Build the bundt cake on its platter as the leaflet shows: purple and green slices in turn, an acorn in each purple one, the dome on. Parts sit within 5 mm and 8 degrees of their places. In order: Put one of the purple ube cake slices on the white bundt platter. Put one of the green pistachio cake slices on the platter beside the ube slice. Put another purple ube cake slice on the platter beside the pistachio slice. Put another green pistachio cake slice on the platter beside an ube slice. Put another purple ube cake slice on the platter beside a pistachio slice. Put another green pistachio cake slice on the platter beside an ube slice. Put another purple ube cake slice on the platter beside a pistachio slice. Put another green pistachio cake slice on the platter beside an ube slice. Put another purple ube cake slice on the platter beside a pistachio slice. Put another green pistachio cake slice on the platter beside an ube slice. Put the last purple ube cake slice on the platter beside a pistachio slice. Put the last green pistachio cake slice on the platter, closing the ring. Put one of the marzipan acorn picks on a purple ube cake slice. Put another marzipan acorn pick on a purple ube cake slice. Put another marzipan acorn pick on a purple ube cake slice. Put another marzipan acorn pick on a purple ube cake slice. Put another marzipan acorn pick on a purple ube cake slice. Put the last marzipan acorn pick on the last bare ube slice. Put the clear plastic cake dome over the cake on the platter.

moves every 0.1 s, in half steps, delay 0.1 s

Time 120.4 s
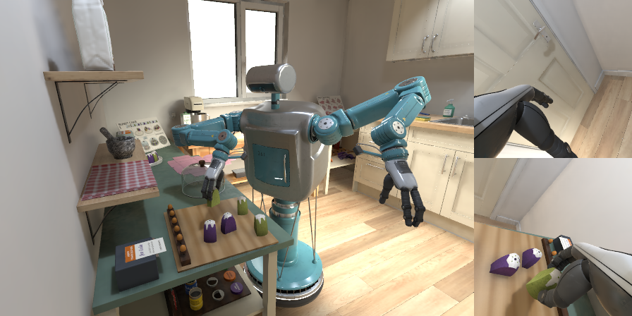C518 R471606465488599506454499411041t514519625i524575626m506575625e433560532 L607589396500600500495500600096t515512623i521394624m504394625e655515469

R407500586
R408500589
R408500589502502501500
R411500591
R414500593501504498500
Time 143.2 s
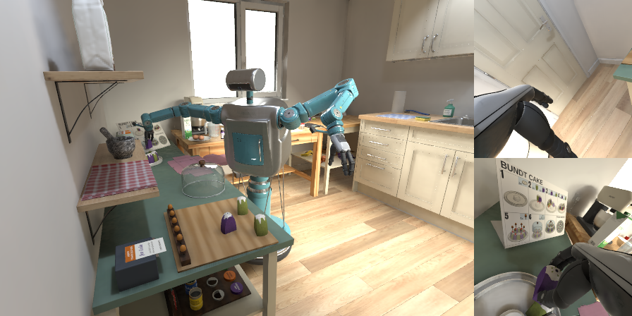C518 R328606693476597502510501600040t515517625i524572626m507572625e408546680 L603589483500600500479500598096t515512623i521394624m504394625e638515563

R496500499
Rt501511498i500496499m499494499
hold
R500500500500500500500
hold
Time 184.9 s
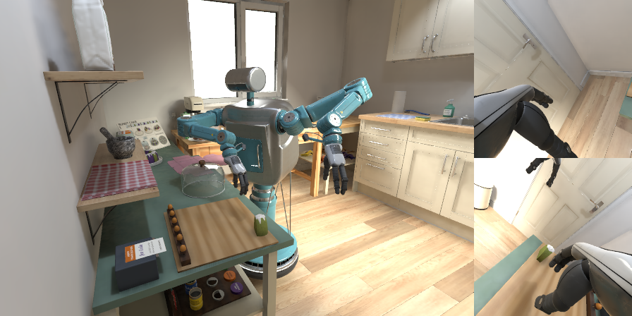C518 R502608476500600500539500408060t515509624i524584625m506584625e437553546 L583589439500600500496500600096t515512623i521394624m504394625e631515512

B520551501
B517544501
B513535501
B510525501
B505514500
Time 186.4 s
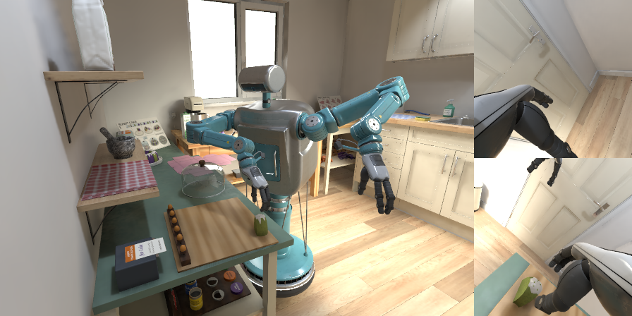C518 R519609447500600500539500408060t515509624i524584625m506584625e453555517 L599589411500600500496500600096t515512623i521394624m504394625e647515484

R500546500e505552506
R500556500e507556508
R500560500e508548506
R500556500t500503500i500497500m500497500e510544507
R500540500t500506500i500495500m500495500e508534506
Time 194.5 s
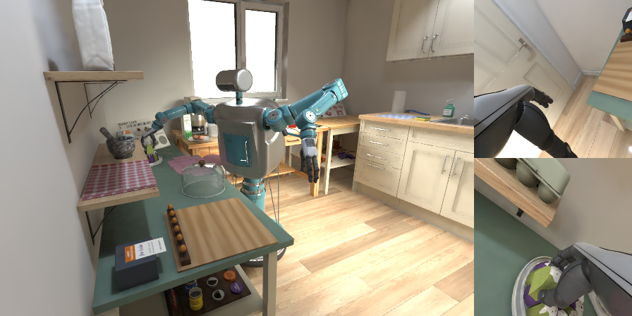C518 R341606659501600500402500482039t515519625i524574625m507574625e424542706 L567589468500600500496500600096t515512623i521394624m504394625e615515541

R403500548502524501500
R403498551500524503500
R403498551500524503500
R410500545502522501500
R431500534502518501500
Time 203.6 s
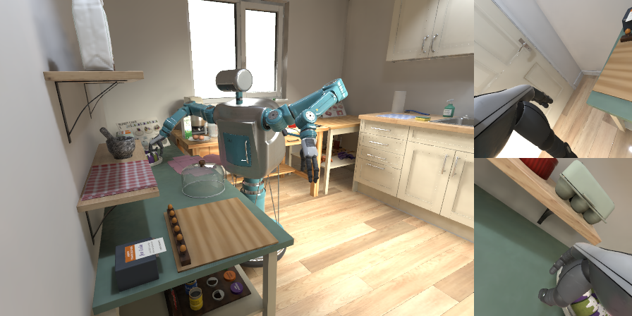C518 R365613629500600500401500489021t515521624i515571625m506543574e414545699 L567589468500600500496500600096t515512623i521394624m504394625e615515541

Ri500498500
Rt501505499i501495499m500500498
Rt500501500i500499500m500499500 B500501500
Ri500502500m500500501 B502510500
B506524500
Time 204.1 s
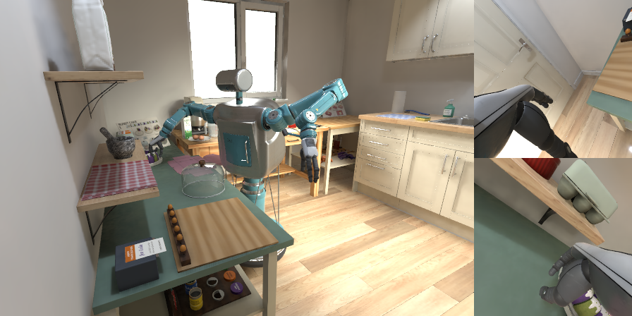C518 R365614628500600500401500488016t515525624i516568625m506543574e414545698 L567588467500600500496500600096t515512623i521394624m504394625e616515540

B509538501
B510545501
B509543500
B507533500
B504517500
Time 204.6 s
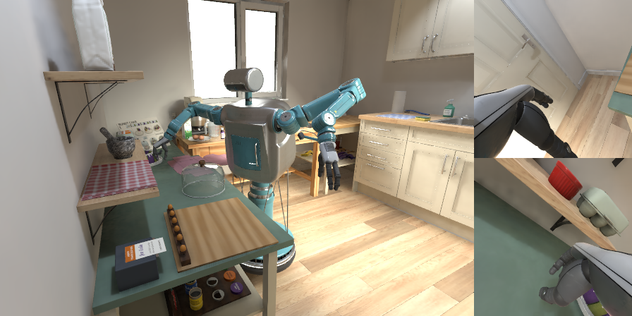C518 R378613611500600500401500488018t515524624i516570625m506544575e425545683 L580589450500600500496500600096t515512623i521394624m504394625e627515525

hold
hold
hold
hold
hold
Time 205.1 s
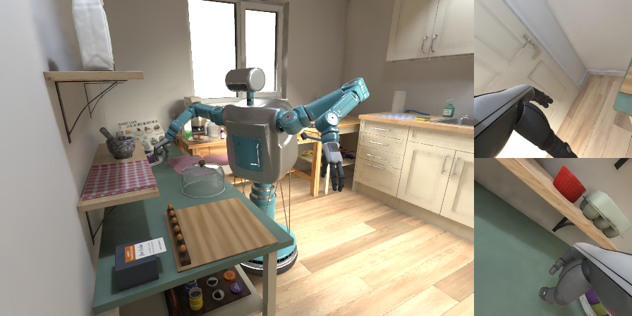C518 R379613609500600500401500488018t515524624i516570625m506544575e428545679 L582589449500600500496500600096t515512623i521394624m504394625e629515522

hold
R508500479500506500500
R518500451500516500500
R531500421500524500500
R541500401500530500500
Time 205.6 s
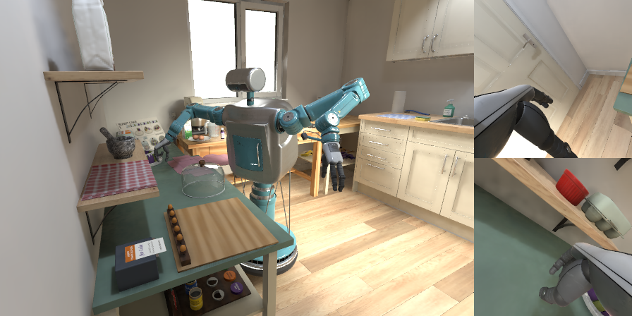C518 R383613600500600500400500498018t515524624i516570625m506544575e419549671 L582589449500600500496500600096t515512623i521394624m504394625e629515522

R546500387500532500500
R545500381502532501500
R541500379503528500500e437542339
R539500380501522498500e460534342
R537500378500516500500e477512345
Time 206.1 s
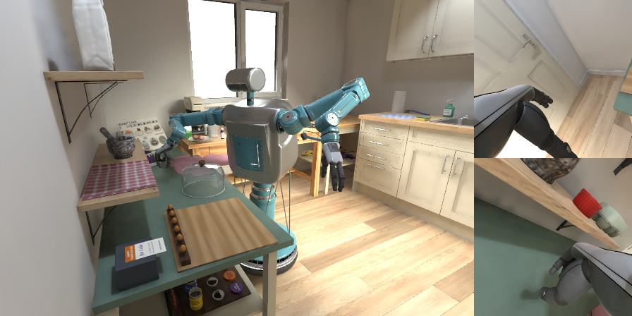C518 R394613572500600500403500523018t515524624i516570625m506544575e402559641 L582589449500600500496500600096t515512623i521394624m504394625e629515522

R540502378500510500500e491484350
R544500379e504460356
R549498382500496500500e517448366
R556498387500486500500e529442380
R560498391497478500500e539458390
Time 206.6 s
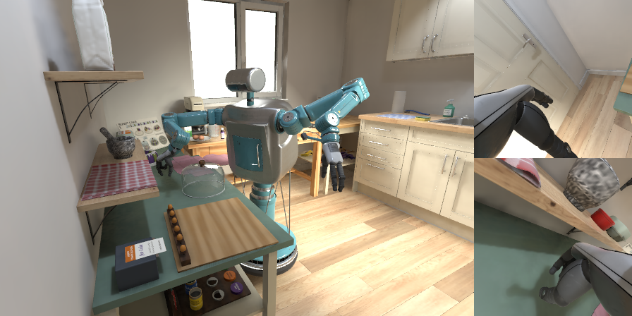C518 R407614536500600501403500525018t515524624i516570625m506544575e403551595 L581589449500600500496500600096t515512623i521394624m504394625e629515522

R562498395497470500500e541482406
R562500399498464499500e541498424
R553500405498462499500e539500437
R545500414500460500500
R535500422500460500500
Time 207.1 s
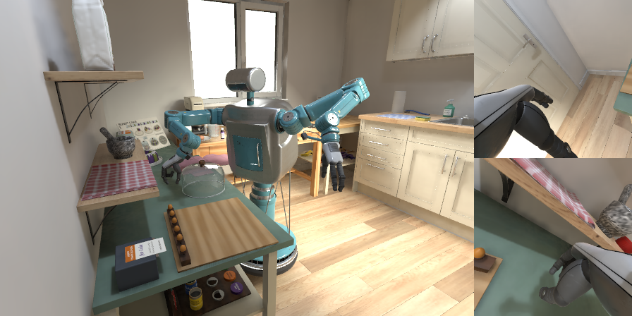C518 R422613510500600501400500494018t515524624i516570625m506544575e414549574 L582589449500600500496500600096t515512623i521394624m504394625e629515522

R528500424498460499500
R520500425497460500500
R513500428497460500500
R502502427498462499500
R493506428498462499500
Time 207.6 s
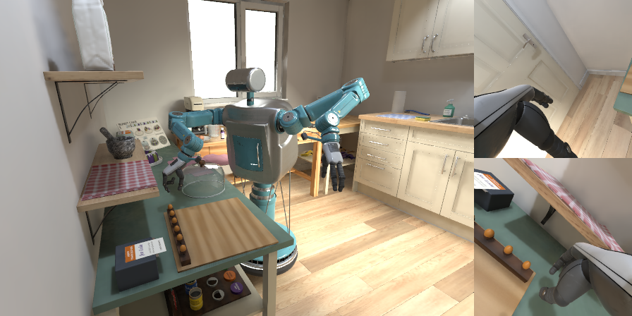C518 R427613492500600501407500462018t515524624i516570625m506544575e420550567 L582589449500600500496500600096t515512623i521394624m504394625e629515522

R488514442498468499500
R486520458497478500500
R488516476497488500500
R493510490
R497504498500498500500
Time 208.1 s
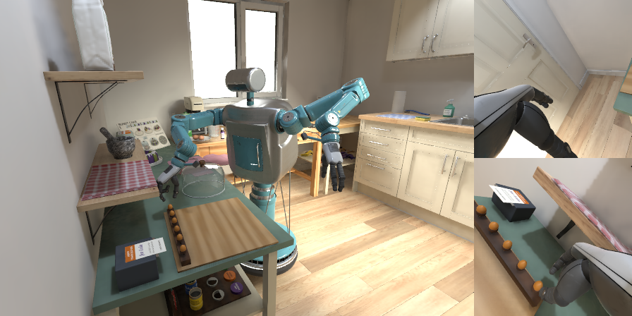C518 R425617480500600500417500444018t515524624i516570625m506544575e424554563 L582589449500600500496500600096t515512623i521394624m504394625e629515522

hold
hold
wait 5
R499500502
hold
hold
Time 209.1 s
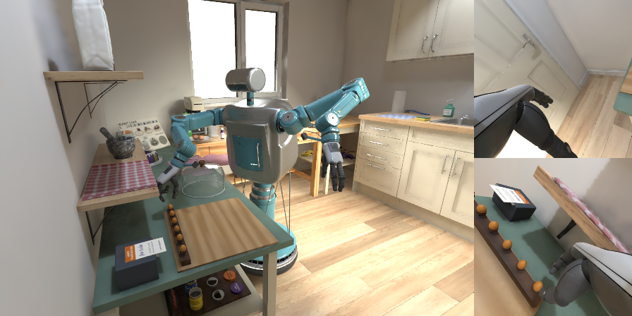C518 R425617480500600500418500443018t515524624i516570625m506544575e424554563 L582589449500600500496500600096t515512623i521394624m504394625e629515522

hold
R500514497
R500530497
R500542500
R500544500t500502500i500499500
R500536500t500504500i500497500
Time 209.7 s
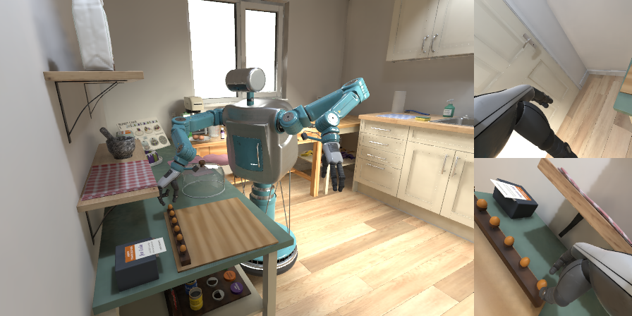C518 R424622480500600500418500443018t515524624i516570625m506544575e425557563 L582589449500600500496500600096t515512623i521394624m504394625e629515522

R500522500t500504500
Rt500504500i500497500
R500502500t500504500i500497500
Ri500497500
Rt500499500i500497500
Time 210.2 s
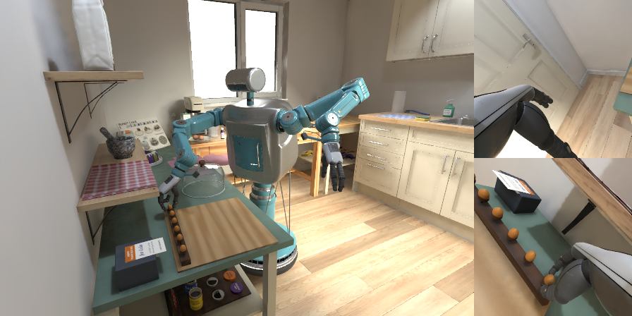C518 R424628480500600500418500443011t515529624i516566625m506544575e426560562 L582589449500600500496500600096t515512623i521394624m504394625e629515522

Ri500497500
Ri500497500
Ri500496500
Ri500496500
Ri500496500
Rt500502500i500499500
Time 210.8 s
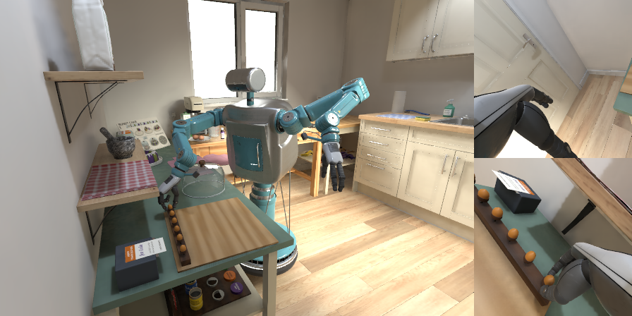C518 R424628480500600500418500443010t515528624i516561625m506544575e426560562 L582589449500600500496500600096t515512623i521394624m504394625e629515522

R500498500t500507499i500496499m500500498
R500490500t501511497i501493497m500500497
R500480500t501511497i502491497
R500466500t501511497i502490496m500500497e497476498
R503458500m500500497e495470504
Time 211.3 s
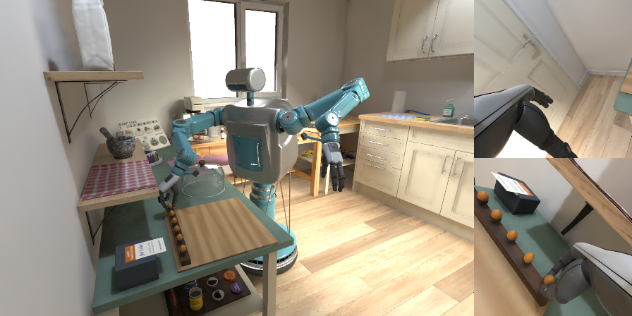C518 R424626480500600500418500443007t515530624i516560625m506544572e425559563 L582589449500600500496500600096t515512623i521394624m504394625e629515522

R508456503i501490497m500500497e493472502
R516460509m500500497e492476504
R523466517e491478508
R525472523500502500500m500500497e490480510
R515472531500504500500
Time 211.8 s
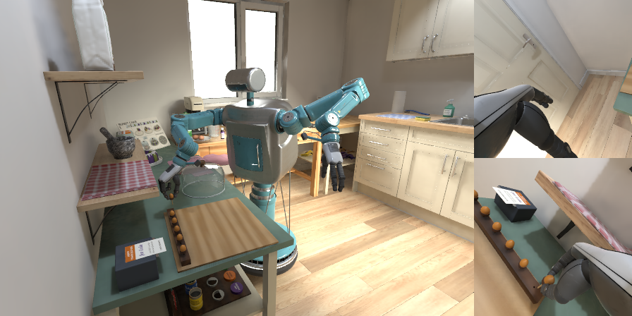C518 R427615482500600500418500443007t515530624i516559625m507544568e423552564 L581589449500600500496500600096t515512623i521394624m504394625e629515522

R498470540500506500500m500500497
R482472561500508500500
R471478583501512498500m500500497
R466486594501514498500e450482568
R466494597503516500500e454482573
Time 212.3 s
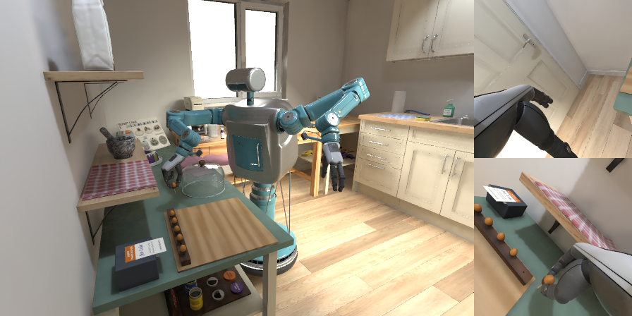C518 R426608496500600499414499449007t515530624i516559625m507544564e414547574 L582589449500600500496500600096t515512623i521394624m504394625e629515522

R468498598503516500500
R466500597503514500500
R466502597503514500500
R468502591500514500500
R475502571500512500500e481496563
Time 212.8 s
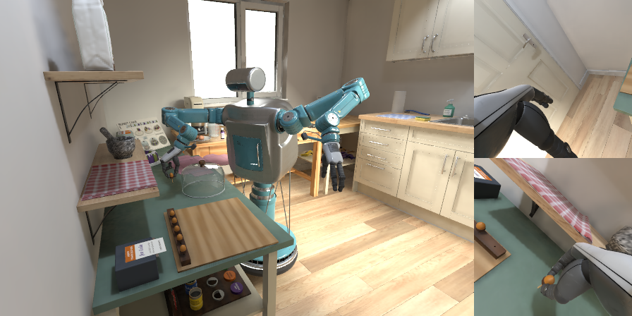C518 R417607522500600499408500461007t515530624i516559625m507544563e403545594 L582589449500600500496500600096t515512623i521394624m504394625e630515522

R483502550503508500500e489494542
R491500526503504500500e496496519
hold
hold
hold
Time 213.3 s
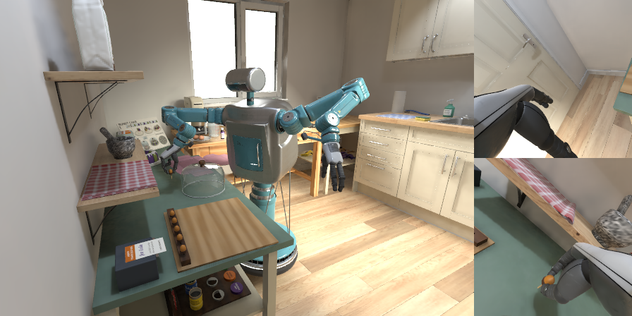C518 R413607533500600500406500467007t515530624i516559625m507544563e401545604 L582589449500600500496500600096t515512623i521394624m504394625e629515522

B499495500
B496483500
B493469500
B490458500
B490455500
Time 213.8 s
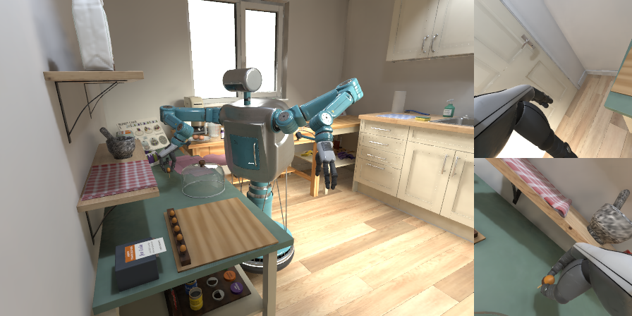C518 R407607541500600500406500467007t515530624i516559625m507544563e396545610 L576589456500600500496500600096t515512623i521394624m504394625e625515528

B491461500
B494474500
hold
hold
R500498500 B500500500
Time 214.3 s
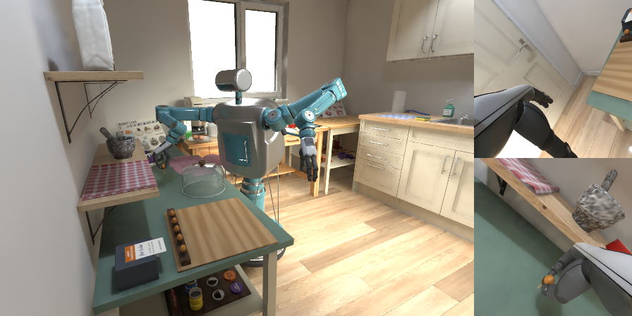C518 R398607553500600500406500467007t515530624i516559625m507544563e386545624 L567589468500600500496500600096t515512623i521394624m504394625e615515542

R489496525500504500500
R475492554500510500500
R465492578500514500500
R457494600500518500500
R449498614500520500500e503502621
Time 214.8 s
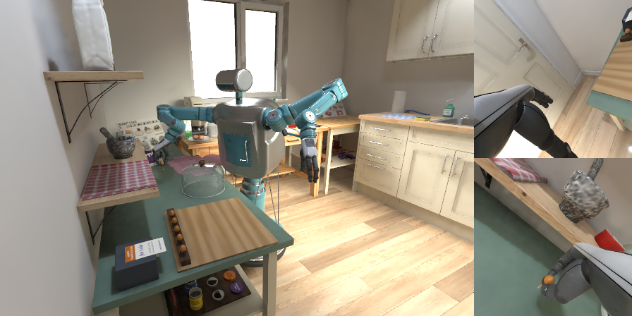C518 R392605566500600500403500474007t515530624i516559625m507544563e384545635 L567589469500600500496500600096t515512623i521394624m504394625e614515542

R446498617500520500500
R449498614503518500500
R448500615503518500500
R448500615500518500500
R448500615500516500500
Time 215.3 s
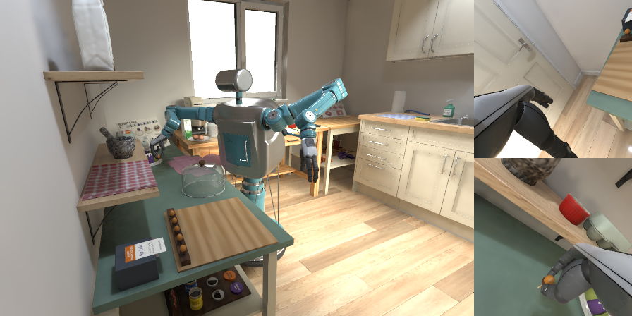C518 R378605597500600500400500492007t515530624i516559625m507544563e389548668 L567589469500600500496500600096t515512623i521394624m504394625e614515542

R448500615502516501500
R448500615502516501500
R449500617502516501500e579524582
R446500617500514500500e576526566
R444500613500514500500e569522551
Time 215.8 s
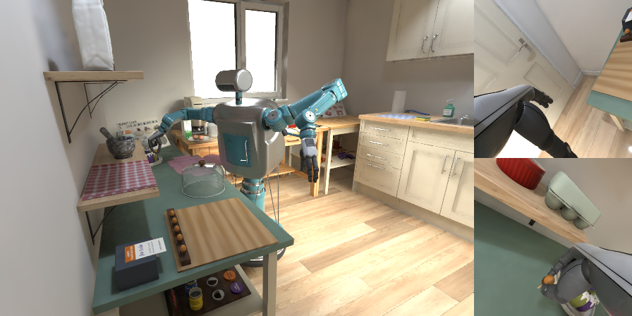C518 R362605632500600500400500507007t515530624i516559625m507544563e413556699 L567589469500600500496500600096t515512623i521394624m504394625e614515542

R443500612500516500500e556514536
R437500610502516501500e543508526
R428498606502518501500e523508512
R421500601502518501500
R414500593502518501500
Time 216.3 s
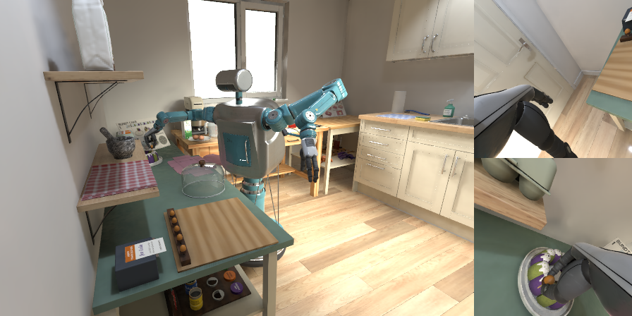C518 R346605658501600500402501521007t515530624i516559625m507544563e422558705 L567589469500600500496500600096t515512623i521394624m504394625e614515542

R407498586500520503500
R402498577500520503500
R399500567502520501500
R403500558502518501500
R425500542500514503500
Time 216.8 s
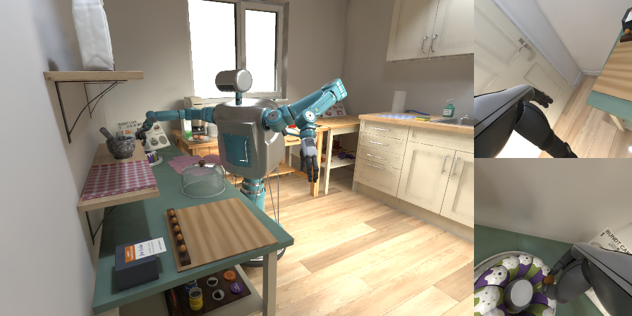C518 R321605680501600500407501538007t515530624i516559625m507544563e413555700 L567589469500600500496500600096t515512623i521394624m504394625e614515542

R451498523500508503500
R471498509502504501500
R486500502502502501500
hold
R498500499
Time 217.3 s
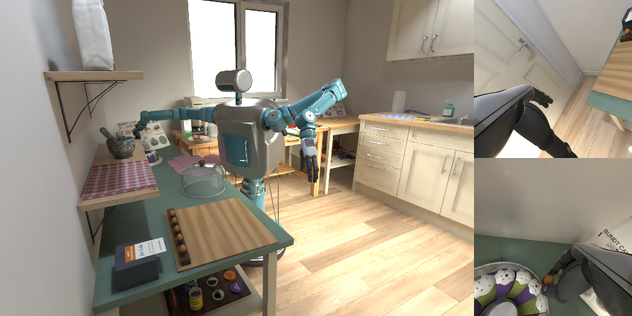C518 R311605685500600500410500543007t515530624i516559625m507544563e405553692 L567589469500600500496500600096t515512623i521394624m504394625e614515542

hold
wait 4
R501500498
hold
hold
hold
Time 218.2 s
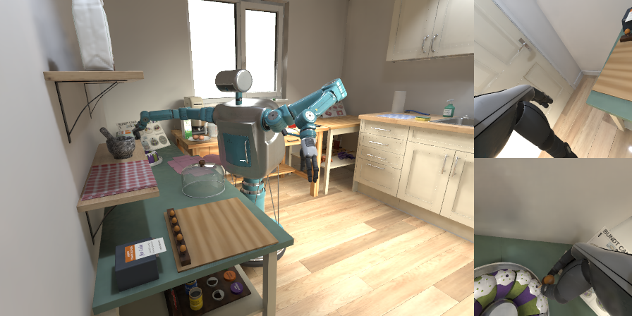C518 R311605685500600500410500543007t515530624i516559625m507544563e405553692 L567589469500600500496500600096t515512623i521394624m504394625e614515542

R498504503501500508500
R496506505502500514500
R499510504502500511500
R499512502
R499516502
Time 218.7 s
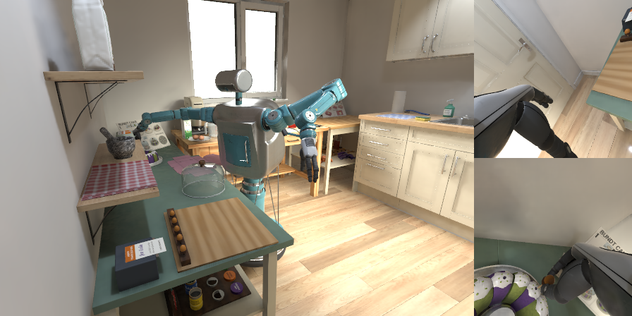C518 R311606685493600501410493543007t515530624i516559625m507544563e407554694 L567589469500600500496500600096t515512623i521394624m504394625e614515542

R500520500
R500526500
R498530499
R500526500
R500520500
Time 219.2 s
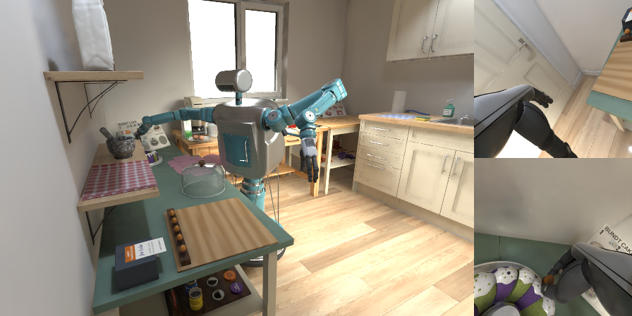C518 R310613685493600501410493543007t515530624i516559625m507544563e406554693 L567589469500600500496500600096t515512623i521394624m504394625e614515542

hold
hold
hold
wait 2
R500502500t500505499i501495499
Rt499500500i500499500
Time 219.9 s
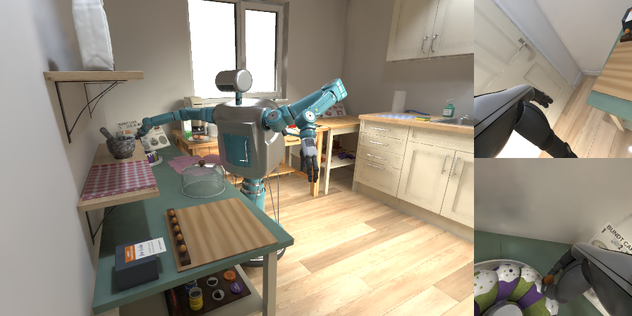C518 R310615685493600501410493543007t515530624i516559625m507544563e406554693 L567589469500600500496500600096t515512623i521394624m504394625e614515542

Rt500499500i500501500
R500498500t500498500i500501500
R503478500t501498500i500502500
R509456494500498500500t501498500i500503500
R533446479500492500500t500495500i499508500m500500503
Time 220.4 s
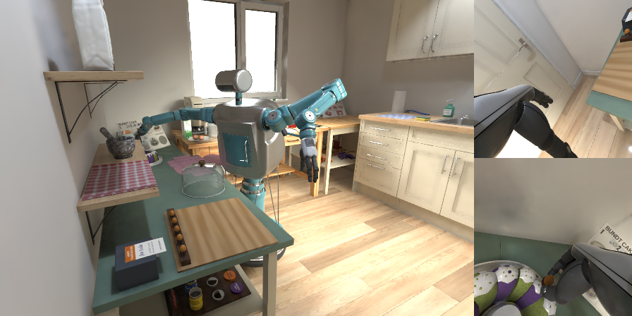C518 R311610685493600501410493543011t516527624i516562625m507544563e407554694 L566589469500600500496500600096t515512623i521394624m504394625e614515542

R560448462501486498500t500496500m500499504
R577462450501484498500t500498500m500499508
R584478440498484499500e547506534
R584490430500484497500i500501500e538508526
R580498425500486497500m499501503e527504517
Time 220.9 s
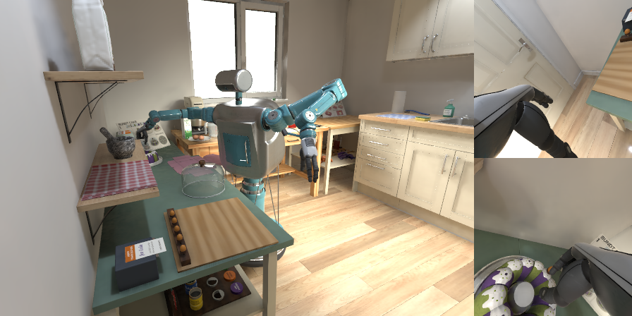C518 R331601671493600501405493530018t515524624i515570626m507543571e419555704 L567589469500600500496500600096t515512623i521394624m504394625e614515542

R576506420498488496500m499500502e519502511
R574512420498490496500m500500502e508504503
R571528423500490497500m500500502
R565540431500490497500
R547552453500492497500
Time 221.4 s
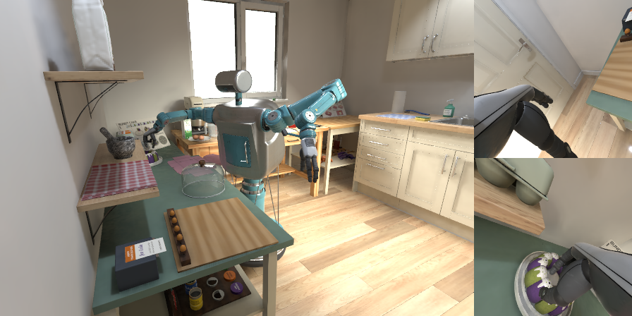C518 R350606651494600500402494520018t515524624i515570626m506543574e421555705 L567589469500600500496500600096t515512623i521394624m504394625e614515543

R523552475
R508534489
hold
hold
R500500500
B500501500
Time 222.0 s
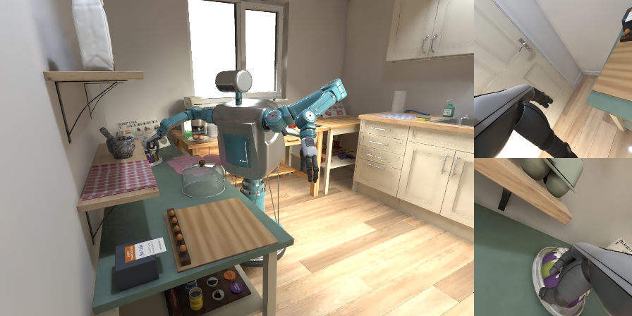C518 R353613648495600500402495519018t515524624i515570626m506543574e420554704 L567589469500600500496500600096t515512623i521394624m504394625e614515543

B503508500
B507521500
B511535500
B514545500
B516551500
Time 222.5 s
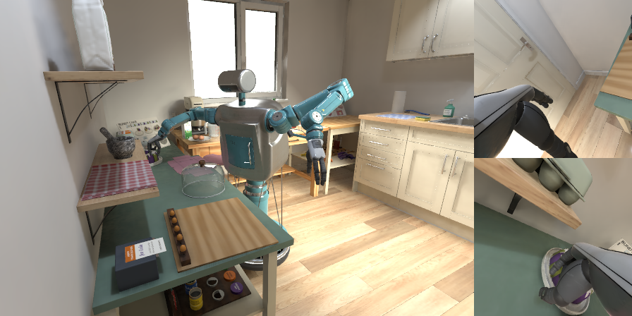C518 R361613635495600500402495519018t515524624i515570626m506543574e428554692 L574589456500600500496500600096t515512623i521394624m504394625e622515530

R500500500 B517552500
B516549500
B513540500
B509528500
B504514500
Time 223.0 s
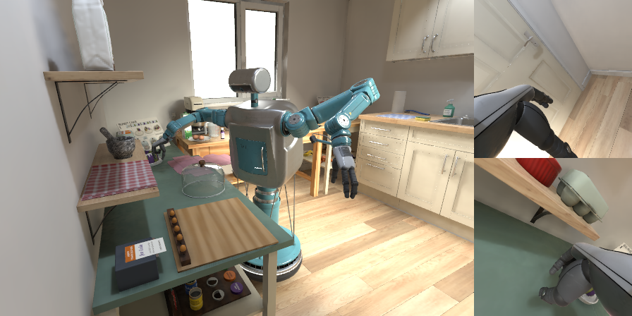C518 R374613614494600500402495519018t515524624i515570626m506543574e439554672 L587589435500600500496500600096t515512623i521394624m504394625e634515511

hold
hold
hold
hold
hold
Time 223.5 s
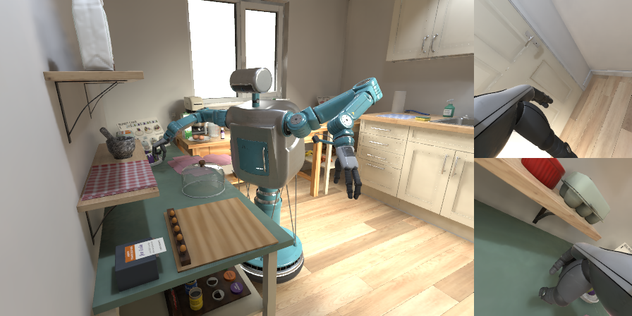C518 R375613613495600500402495519018t515524624i515570626m506543574e441554670 L588589434500600500496500600096t515512623i521394624m504394625e636515508

hold
R502500497
R508500479500496500500
R519500454500492500500
R532500426501488498500
R544500406501486498500
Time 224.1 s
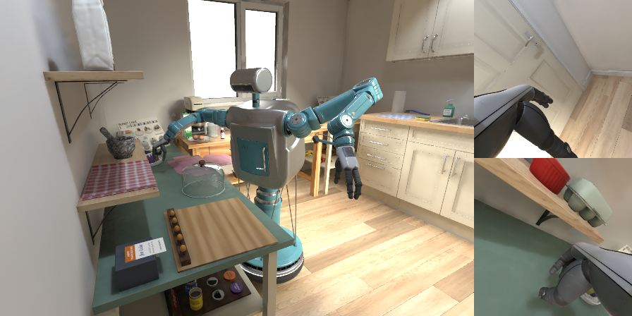C518 R377613608495600500401495516018t515524624i515570626m506543574e439554668 L588589434500600500496500600096t515512623i521394624m504394625e636515508

R549500392501484498500
R551500386498482499500
R551500383498482499500
R548500384500482497500
R548500384501482498500
